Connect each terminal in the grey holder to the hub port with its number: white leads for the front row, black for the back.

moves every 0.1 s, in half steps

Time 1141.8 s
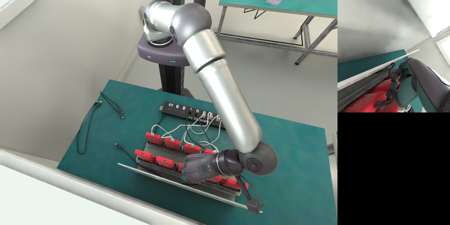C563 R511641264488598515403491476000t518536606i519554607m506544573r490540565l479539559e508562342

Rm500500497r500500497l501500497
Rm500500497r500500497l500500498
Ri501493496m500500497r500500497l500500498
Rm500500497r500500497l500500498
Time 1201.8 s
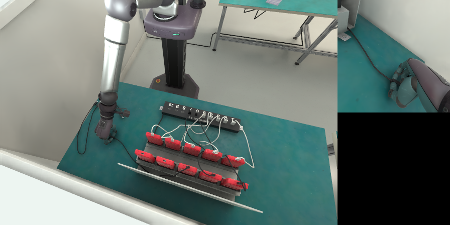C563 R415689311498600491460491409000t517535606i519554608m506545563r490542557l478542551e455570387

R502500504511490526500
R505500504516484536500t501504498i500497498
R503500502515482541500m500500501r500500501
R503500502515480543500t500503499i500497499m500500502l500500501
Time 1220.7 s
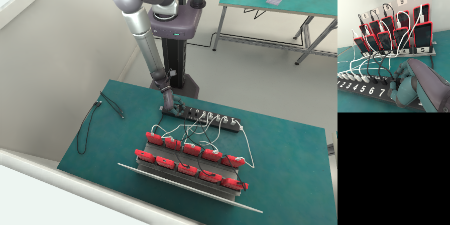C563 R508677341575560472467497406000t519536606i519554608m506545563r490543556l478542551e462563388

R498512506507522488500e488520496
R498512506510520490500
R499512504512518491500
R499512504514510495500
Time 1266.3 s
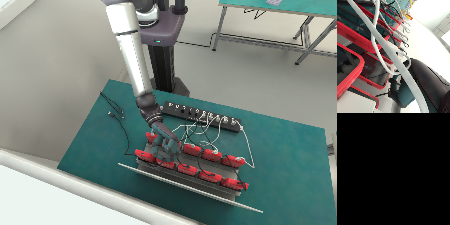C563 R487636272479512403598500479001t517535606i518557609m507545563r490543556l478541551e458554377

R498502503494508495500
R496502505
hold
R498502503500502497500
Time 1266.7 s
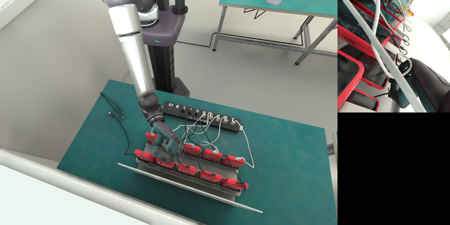C563 R487636272476510403597498476001t516535606i518557609m507545563r490543556l478541551e459555377

R498502503
hold
hold
R496502505498500493500
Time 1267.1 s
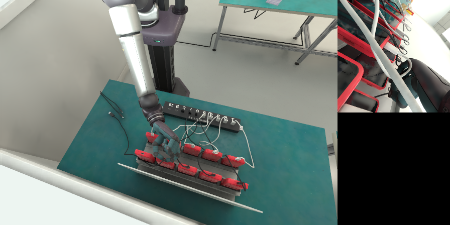C563 R487636272476510404597497475001t516535606i518557609m507545563r490543556l478541551e459555377

R495502504497498488500
R495504504499494487500
R494504501504488491500
R496504502508490499500
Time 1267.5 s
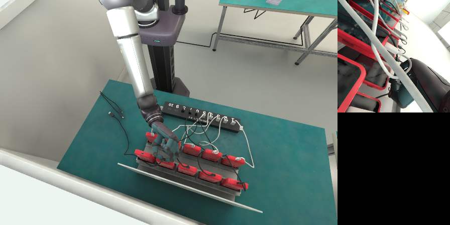C563 R486636272480511403597492479001t516535606i518557609m507545563r490543556l478541551e457557376

R499504502509494504500
R500504503507506510500
R503504502503516512500
R502504504498520513500
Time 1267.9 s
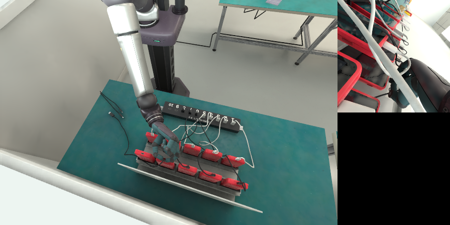C563 R487636272477513404597497476001t516535606i518557609m507545563r490543556l478541551e458555377

R502504504494518511500
R499506504491510508500
R498506506489498504500
R497506508488488499500
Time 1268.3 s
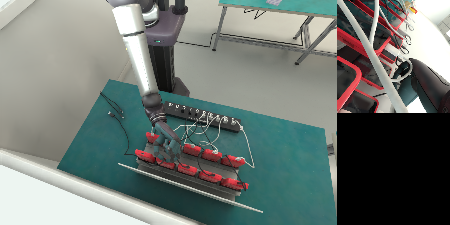C563 R487636272472508404596500472001t516535606i518557609m507545563r490543556l478541551e462555377

R494506508489480494500e467524488
R494506505493482490500
R494506505497486488500
R495506504502498487500
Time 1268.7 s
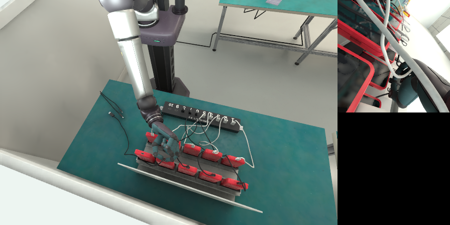C563 R487636272481505402598494480001t516535606i518557609m507545563r490543556l478541551e457558375

R496504502507508490500
R499504502508510499500
R500504503508508506500
hold
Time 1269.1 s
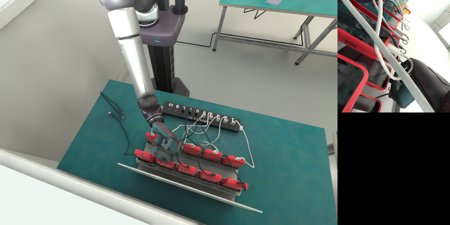C563 R486637272477509403597494476001t516535606i518557609m507545563r490543556l478541551e457557376

hold
hold
R498504503
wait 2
R499504502506496499500
R497504500511492498500
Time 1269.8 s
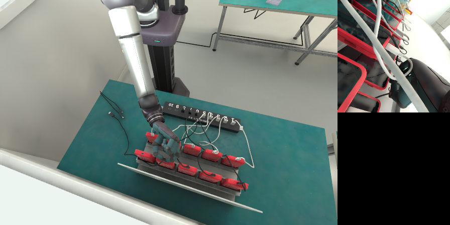C563 R486637272477510403597495476001t515535606i518557609m507545563r490543556l478541551e458556376

R497504500512486504500
R498506503507482508500
R499506504500486510500
R499506504496494509500
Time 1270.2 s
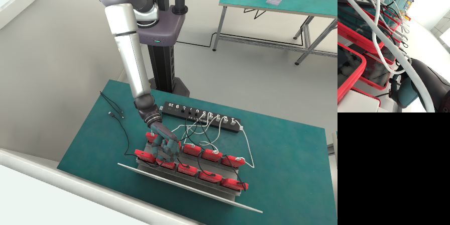C563 R487637272484514402599499483001t515535606i518557609m507545563r490543556l478541551e456555377

R499506504491508506500
R501506506489516502500
R499506504488520499500
R498506506489520494500
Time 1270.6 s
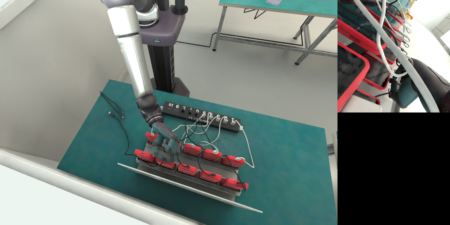C563 R487637272479508403598499478001t515535606i518557609m507545563r490543556l478541551e458556376

R496506505492510491500
R494506505497500488500
R494506505502488487500
R493506502507480490500
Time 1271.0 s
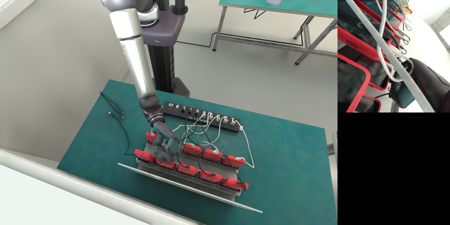C563 R486637272476507403597494476001t515535606i518557609m507545563r490543556l478541551e458558376

R493508502510480493500
R494506501512486497500
R499506502513498502500
R500506503511508506500
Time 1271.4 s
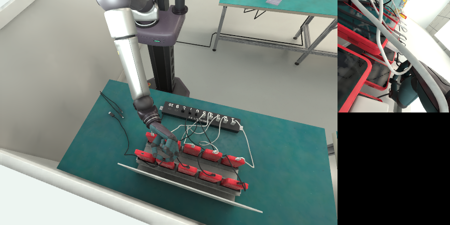C563 R486637272485512402598492484001t515535606i518557609m507545563r490543556l478541551e455557376

R500508503504510508500
R501508506495508506500
R498508506494504505500
hold
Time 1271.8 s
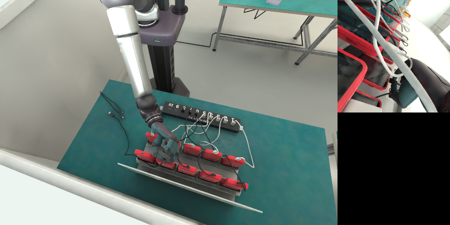C563 R487637272480512403598495479001t515535606i518557609m507545563r490543556l478541551e457556376

R496506505498502503500
hold
hold
hold
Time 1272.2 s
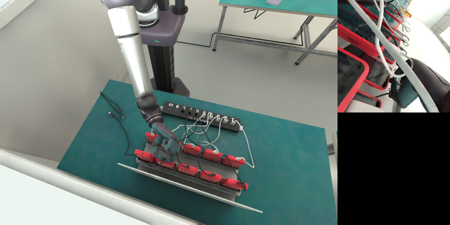C563 R487637272479510403598496479001t515535606i518557609m507545563r490543556l478541551e458556376

R499508504498502503500
R499508504495500506500
R501508506494494505500
R498508506492488501500
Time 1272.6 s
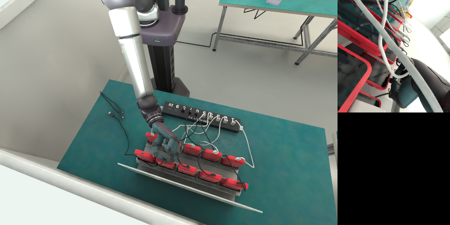C563 R487637272480508402598498480001t515535606i518557609m507545563r490543556l478541551e458557376

R495508506491490496500
R495508506493496490500
R496508505497508488500
R496508505502516487500
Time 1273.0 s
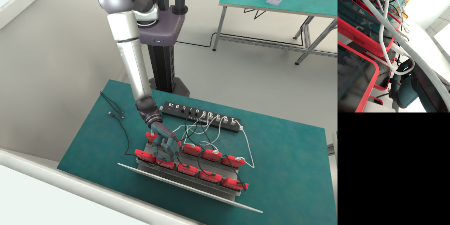C563 R487637272482505402598493481001t515535606i518557610m507545563r490543556l478541551e457559375

R496508502508520489500
R497508500512518491500
R497506500514508498500e496492505
R499506502513498502500
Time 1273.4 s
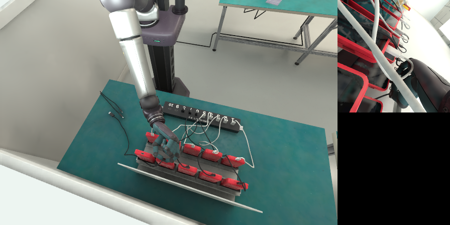C563 R486637272475511404596490474001t515535606i518557609m507545563r490543556l478541551e458558375

R498506503512488507500
R498508503508480509500
R498508503503480512500
R499508504498486513500
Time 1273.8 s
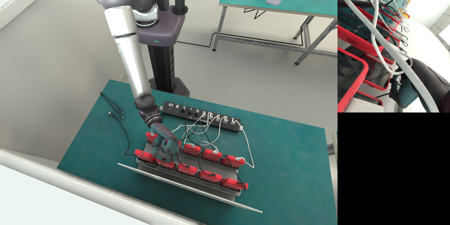C563 R487637272482514402598496482001t515535606i518557610m507545563r490543556l478541551e455556376

R501508506494498511500
R501508506491510508500
R498508506493512500500
R496508505496510492500
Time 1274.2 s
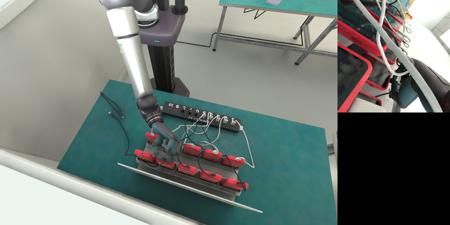C563 R487637272479509403598498479001t515535606i518557610m507545563r490543556l478541551e457557376

hold
hold
R498506503500500497500
hold
hold
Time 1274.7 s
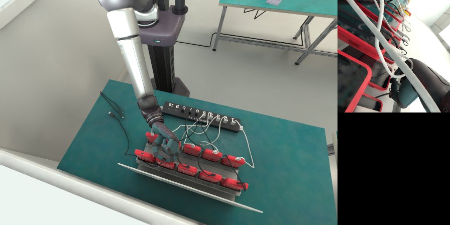C563 R487637272479509403597495478001t515535606i518557610m507545563r490543556l478541551e457558376

hold
R495506504498502489500
R494506505498502479500
R492506504501494478500
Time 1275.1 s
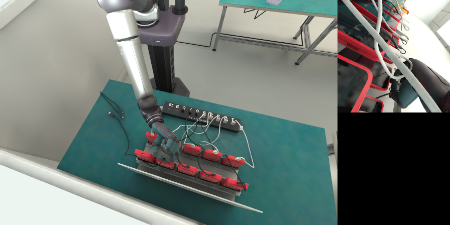C563 R486637272479510403597489478001t515535606i518557610m507545563r490543556l478541551e456558375

R493506502505486486500
R496508502510488497500
R499508502509494504500
R500508503507508510500
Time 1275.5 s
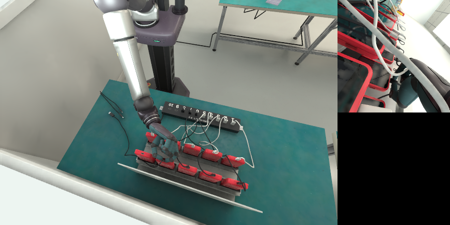C563 R486637272484514402598487482001t515535606i518557610m507545563r490543556l478541551e453558375

R503508502505518514500
R502508504499522514500
R502508504496522512500
R501510506491512508500
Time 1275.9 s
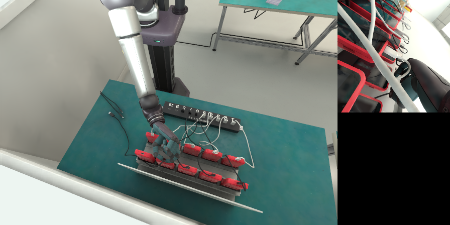C563 R486637272473512404596493473001t515535606i518557610m507545563r490543556l478541551e458557376

R498510506488500503500
R497510508487486498500
R494510508488478493500
R492510507493478490500
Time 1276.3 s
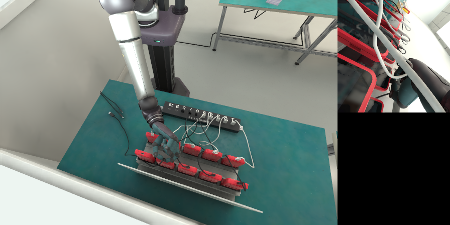C563 R486637272479506402597491479001t515535606i518557610m507545563r490543556l478541551e457559375

R494510505497484488500
R495510504504498488500
R498510503507510490500
R498510503510512497500
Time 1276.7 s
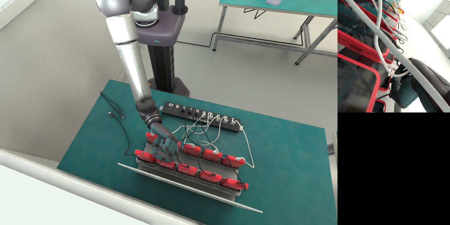C563 R486637272481508402597485480001t515535606i518557610m507545563r490543556l478541551e455561374

R499510504508508506500
R499510504507504508500
hold
hold
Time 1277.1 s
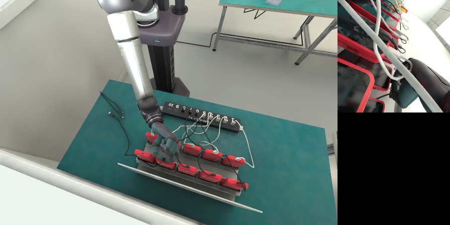C563 R486638272479510403597488477001t514535606i518557610m507545563r490543556l478541551e456559375

hold
hold
hold
hold
R498506503502498501500
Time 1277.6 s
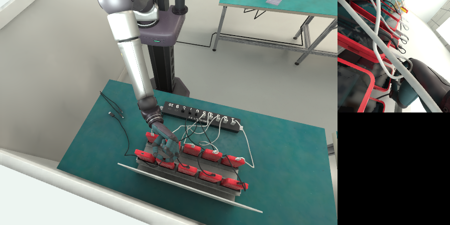C563 R486638272478510403597489477001t514535606i518557610m507545563r490543556l478541551e456559375

R498506503503496500500
R498508503501500498500
R498508503498504499500
hold
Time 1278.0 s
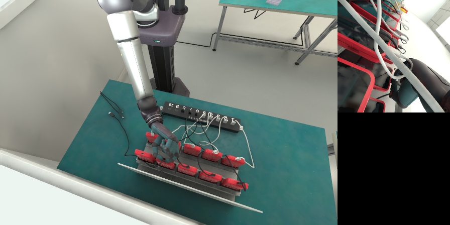C563 R486638272479510403597488477001t514535606i518557610m507545563r490543556l478541551e456559375

R499508504498502503500
hold
R498508503500500503500
hold
hold
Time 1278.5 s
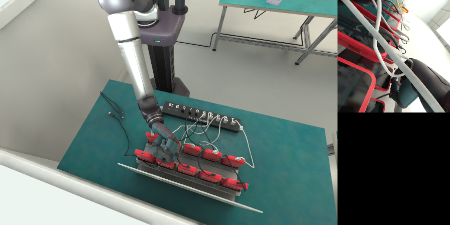C563 R486638272478510403597489477001t514535606i518557610m507545563r490543556l478541551e457559375

hold
R498502503
R498498503498500499500t505519489i505479485
Rt504513493i503485490m500499503r500499502l500500501
Rt504502498i501498495m500498507r501496504l501498503
Rt503494500i499508498m500499507r500498508l501498507
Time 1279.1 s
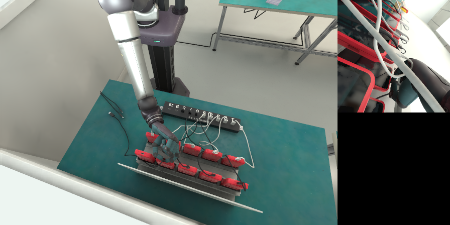C563 R486638272478509403597489477001t515535606i519558609m507544566r490541558l478541553e457559375

Rt502492501i498510498m500500506r500499507
R499498502t501492502i498510500m500500506
Ri499504500r500500502l500500502
Rt500499500i500500501
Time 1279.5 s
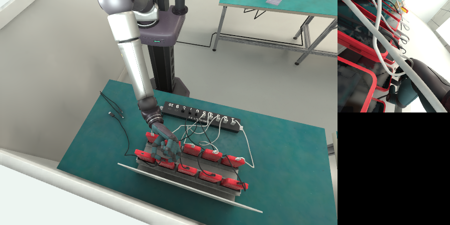C563 R486638272478509403597489477014t518527607i517568607m507543574r490540565l479539559e457559375

Ri500499500r500500501
Ri500499500
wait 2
R499492502502502504500t500502499i500499499
R498488499502502507500t500504499i501496499m500500498r500500498l500500499
R498484496504504508500t500502500i500498500m500501500r500500499l501500500
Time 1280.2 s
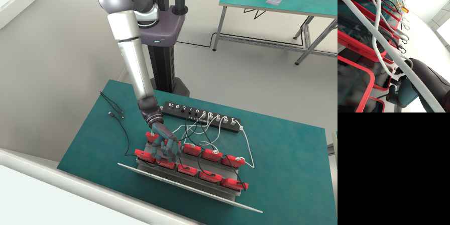C563 R486637272478509403597490477011t517528606i518565607m507543574r490540566l479539559e457558375

R498488496504504508500t501505498i501495498m500500498r500500498l500500499
R498492496t500501500i500499500m500500501r500500501l500500501
R498494499t500504499i500495499m500500498r500500499l500500498
Rt499498502i499502502m500500501r500500501l500500501
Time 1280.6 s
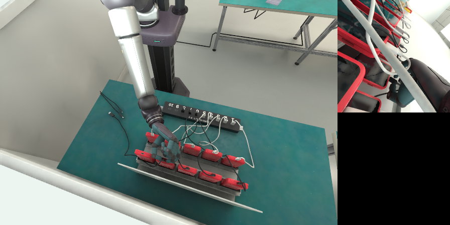C563 R486636271476510404597494475006t518532605i518562606m507543573r490540565l478539559e458556376

Rr500500501
Rt500497501
Rt500504500i500495500
Ri501495500
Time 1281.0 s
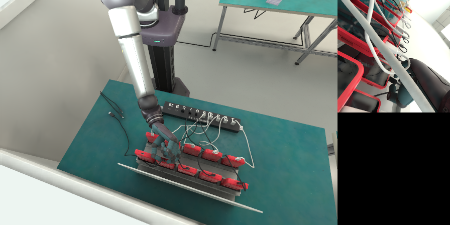C563 R486636271476511404597494475007t517531607i518563608m507543574r490540566l478539560e458556376

Ri501495500
Rt500503500i500495500
Rt500500498i500497498
Rt501509495i502490494m500500498r500500498l501500498
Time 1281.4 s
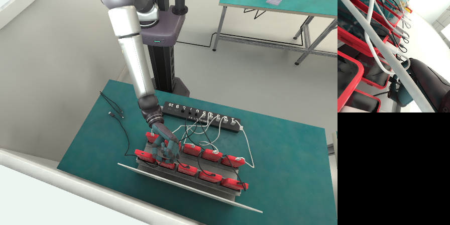C563 R486636271476511404597494475002t517534607i518558608m507543574r490540566l478539560e458556376

Rt503517490i504484489m500500497r500500497
Rt503518490i504483489m500500497l501500497
Rm500500497r500500497
Rm500500497r500500497l501500497
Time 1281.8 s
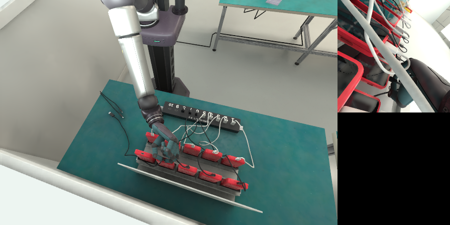C563 R486636271476511404597494475000t517536605i519556607m507543570r490540563l479539557e458556376

Ri504483490m500500497r500500497
Rt503517490m500500497r500500497l500500498
Rm500500497r500501497l500500498
hold
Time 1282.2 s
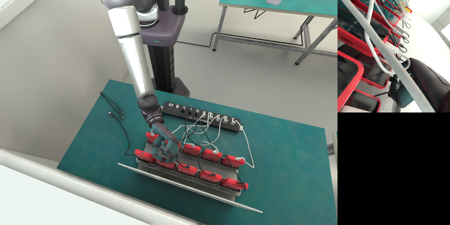C563 R486636271476511404597494475000t518536605i519556607m507543566r490540559l479539554e458556376

Rt502518490i504482489m500500497r500501498l500501498
hold
R499500504498500499500
R498502506496500499500i504482488m500501499r499501499l500501499
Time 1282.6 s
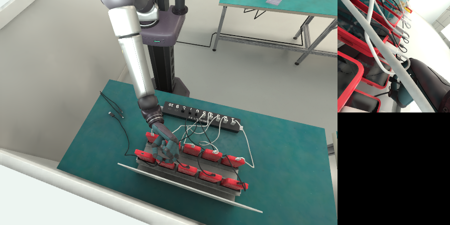C563 R486636271476510404597494475000t517536606i519557608m507543564r490541557l479540552e458556376

R498504506491500498500
R498504506491498496500e487518491
R496504505493494492500m500501500r500502499l500501499
R495504504500492490500
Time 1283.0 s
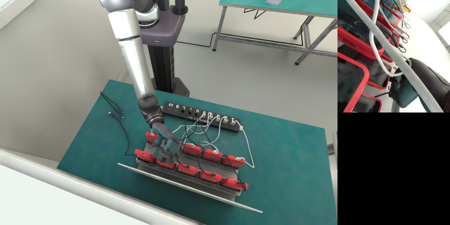C563 R486636271477507403597491476000t516536605i519557608m507545563r490542556l478541551e457558375

R496504502506496492500
R497504500511502496500
R499504502512510501500
R500506503511512506500
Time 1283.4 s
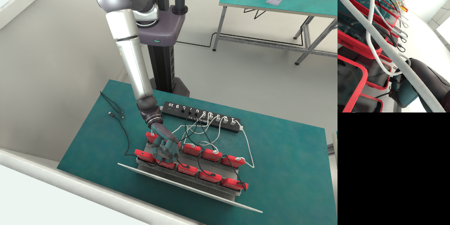C563 R486636271477511403596489476000t516536605i519557608m507545563r490543556l478542550e456558376

R500506503506510509500
R499506504500502510500
R498508503494494511500
R498508506491488506500
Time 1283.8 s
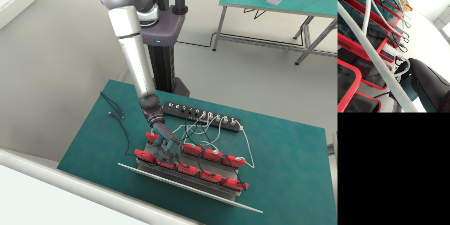C563 R486636271474511404596493473000t515536605i519557608m507545563r490543556l478542550e458557376

R495508506490488500500
R495508506492494497500
R495508504501502496500
R495508504505506496500
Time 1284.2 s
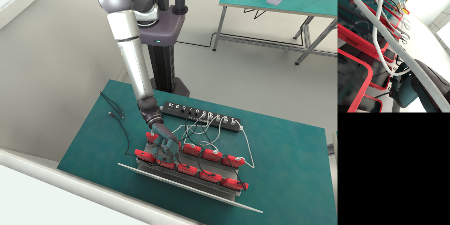C563 R486636271478507403597492478000t515536605i519557608m507545563r490543556l478542550e457559375

hold
hold
hold
hold
R495506504500500497500
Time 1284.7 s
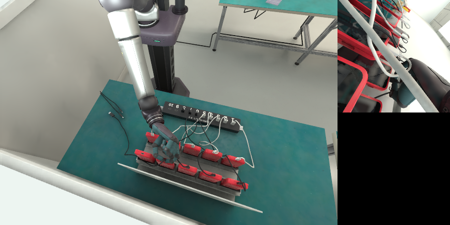C563 R486636271476509403597491476000t515536605i519557608m507545563r490543556l478542550e457558375

R494506505499500494500
R492506507498500489500
R491508506497496488500
R494508505500492490500
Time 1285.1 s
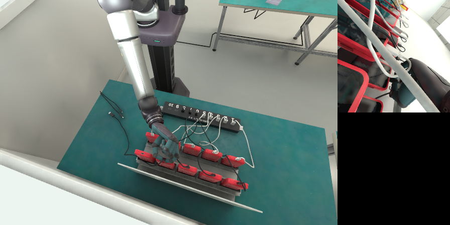C563 R486636271477509403596487476000t515536605i518557608m507545563r490543556l478542550e456559375

R495508504502488494500
R495508504504492501500
R495508504505498506500
R498508503504508508500
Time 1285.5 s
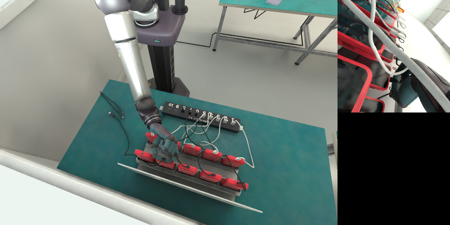C563 R486636271481511402597485480000t515536605i518557608m507545563r490543556l478542550e454559375

R498508503498516509500
R498510506495514506500
R497510508493510502500
R495510506494498498500
